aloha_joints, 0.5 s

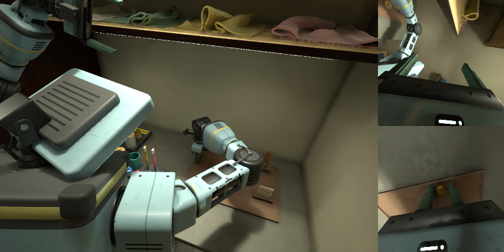R joints 105 59 -86 90 85 -84 -38, 534 -389 22, 0 1 -100, 93 -36 0, 36. L joints 143 2 -44 66 -55 72 -102, 355 -129 647, -22 -92 -32, -4 -31 95, 110. Torso joints 414. Base. Camera -203 -317 734, 82 -2 -57, 0 -100 3
[2.501, 0.040, -0.776, 1.153, -0.954, 1.254, -1.778, 1.00, 1.838, 1.031, -1.507, 1.563, 1.486, -1.465, -0.669, 0.32, 0.414, 0.000, 0.000, 0.000]

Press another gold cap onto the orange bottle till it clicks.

[2.501, 0.040, -0.775, 1.153, -0.954, 1.254, -1.778, 1.00, 1.838, 1.030, -1.507, 1.563, 1.486, -1.465, -0.669, 0.07, 0.414, 0.000, 0.000, 0.000]
